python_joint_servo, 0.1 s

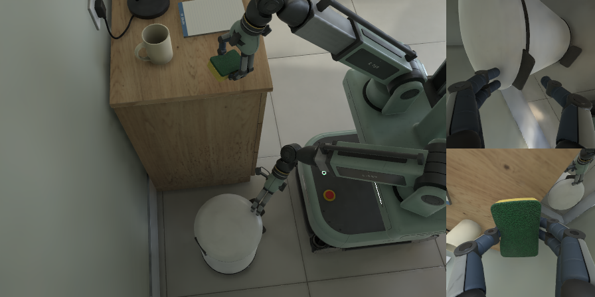R joints -1 129 148 0 -107 -119, 585 -158 889, 37 1 -93, -47 86 -18, 49, tips 0 -35 146, 12 31 147, -12 31 147. L joints -31 61 24 -48 -61 102, 497 91 365, 46 48 -75, -51 -54 -67, 68, tips 0 43 146, 12 -42 147, -12 -42 147. Torso joints 252. Camera 656 497 1735, -3 -43 -90, -99 11 -2
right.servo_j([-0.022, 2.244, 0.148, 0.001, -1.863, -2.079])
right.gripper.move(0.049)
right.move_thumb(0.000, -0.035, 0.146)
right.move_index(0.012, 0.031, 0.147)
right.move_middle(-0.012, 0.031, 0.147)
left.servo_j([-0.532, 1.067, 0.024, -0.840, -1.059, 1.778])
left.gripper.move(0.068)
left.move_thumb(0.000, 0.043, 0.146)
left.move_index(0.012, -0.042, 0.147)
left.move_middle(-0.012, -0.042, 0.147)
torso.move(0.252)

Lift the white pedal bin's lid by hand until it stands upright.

right.gripper.move(0.034)
right.move_thumb(0.000, -0.031, 0.145)
right.move_index(0.012, 0.029, 0.146)
right.move_middle(-0.012, 0.027, 0.147)
left.servo_j([-0.481, 1.081, 0.033, -0.842, -1.035, 1.732])
left.move_thumb(0.000, 0.044, 0.146)
